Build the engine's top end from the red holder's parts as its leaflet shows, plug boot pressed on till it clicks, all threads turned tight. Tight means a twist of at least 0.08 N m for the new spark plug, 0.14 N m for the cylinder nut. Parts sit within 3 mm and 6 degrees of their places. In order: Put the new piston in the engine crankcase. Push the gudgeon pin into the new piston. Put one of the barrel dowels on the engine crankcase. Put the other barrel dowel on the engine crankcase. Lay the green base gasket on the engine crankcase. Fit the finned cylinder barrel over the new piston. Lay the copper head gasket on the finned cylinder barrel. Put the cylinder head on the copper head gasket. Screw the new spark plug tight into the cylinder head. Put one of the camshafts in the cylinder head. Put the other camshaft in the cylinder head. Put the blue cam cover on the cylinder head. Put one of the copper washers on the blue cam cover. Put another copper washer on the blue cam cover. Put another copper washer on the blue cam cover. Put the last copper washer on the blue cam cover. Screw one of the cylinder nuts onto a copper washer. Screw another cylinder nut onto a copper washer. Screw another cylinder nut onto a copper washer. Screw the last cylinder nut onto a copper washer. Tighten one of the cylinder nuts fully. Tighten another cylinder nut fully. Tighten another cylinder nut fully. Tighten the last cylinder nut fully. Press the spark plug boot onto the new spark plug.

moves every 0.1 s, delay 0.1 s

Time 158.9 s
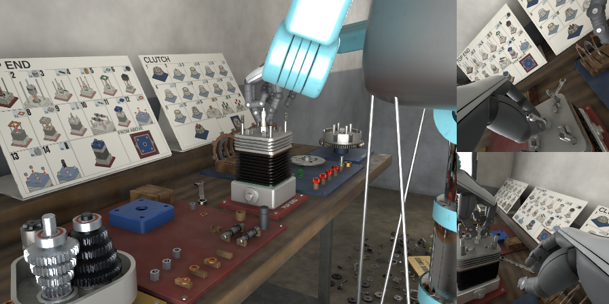C513 R531529524486586451402481495021t515529625i521565625m504565625e611476505 L517533483500600500590500456000t516463623i516444625m506456571e518500401

L500500500500553499500m500500497e453482470
L500500499500554499500m500500497
L500500499500554499500
L500500499500554499500m500500497
L500501499500553499500
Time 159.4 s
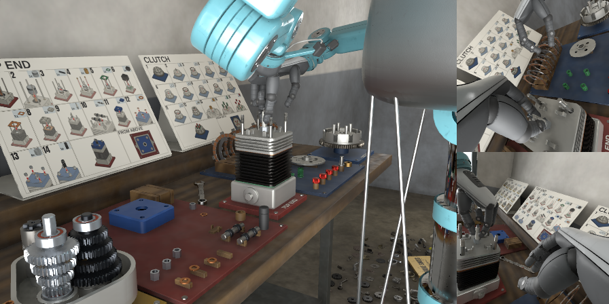C513 R531529524486586451402481495021t515529625i521565625m504565625e611476505 L517534483500600499513499401000t516463623i517444625m507456566e494487390

L499501499500550499500
L499501500500548499500t500487496m500499498e477469520
L498501500499547499500
L498500500499549500500
L498500500500552500500
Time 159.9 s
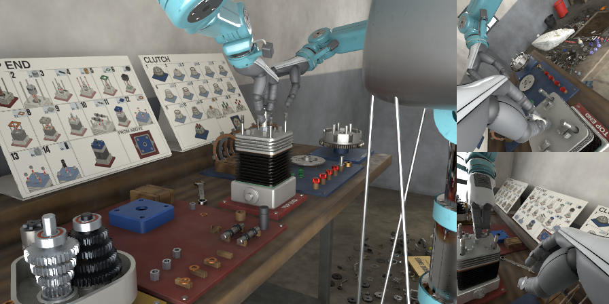C513 R531529524486586451402481495021t515529625i521565625m504565625e611476505 L517534483500600500429500430000t516462624i517443625m507455563e485474401

L498501500500554500500
L498501500499555500500
L499500500499555500500
L499501500499555501500
L499501500499555501500e529483550
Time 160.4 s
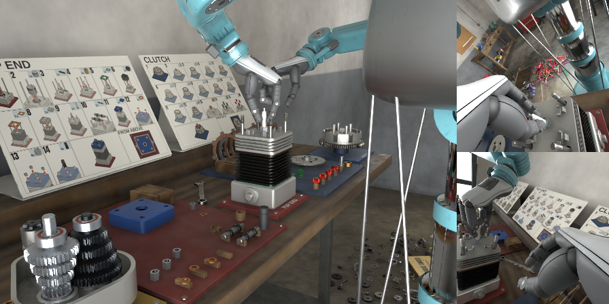C513 R531529524486586451402481495021t515529625i521565625m504565625e611476505 L517534483501600501402501522000t516462624i517443625m507455563e494469426

L499500500500554501500
L499500501500554501500
L499500501500555501500
L499500501500544501500
L499500500500523500500
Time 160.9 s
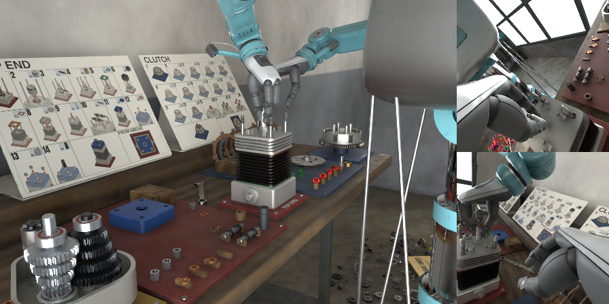C513 R531529524486586451402481495021t515529625i521565625m504565625e611476505 L517533483500600500466500594000t515463624i517443625m507455563e508463443

hold
hold
L500500500500498501500t501489496i502512495
L500500500500495501500t500496499i500505499
L500501500500488500500t500501500i500499500
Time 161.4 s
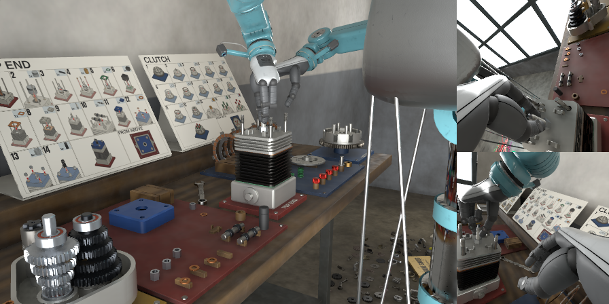C513 R531529524486586451402481495021t515529625i521565625m504565625e611476505 L517533483500600500476500597000t515463624i517444625m507455563e508463443

L499501500500480499500t500501500i500499500e493499496
L500501500500467500500t500502500i500498500
L500500500500455500500t501502500i500498500
L500500500500450500500t501504500i500496500
L499500500500450500500t500503500m500500501
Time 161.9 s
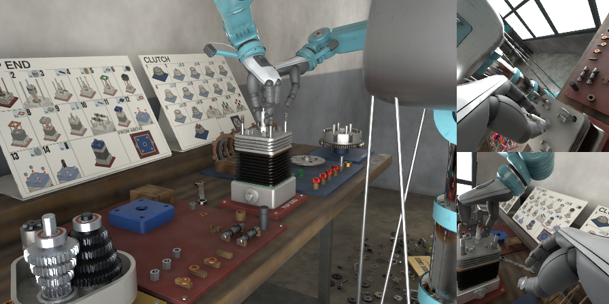C513 R531529524486586451402481495021t515529625i521565625m504565625e611476505 L517534483500600500427500568003t515466624i516441626m507455563e499466435

L500500499501450500500i499497500m500500502e470511458
L500500499501450499500t500501500m500503504
L500500499500450499500t500501500m500501507
L500500499500449499500m500500504
L500500500500449500500m500500503
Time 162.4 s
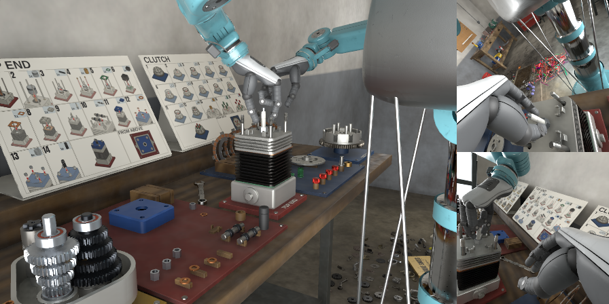C513 R531529524486586451402481495021t515529625i521565625m504565625e611476505 L516534483500600499402499481007t515469624i516437626m507457569e487472411

L501500500501450500500m500500502e487501459
L502500499501452500500e493504465
L501500499500454499500m500500502
L501500500500454499500m500500502
L501500500500454500500m499500502e515523482
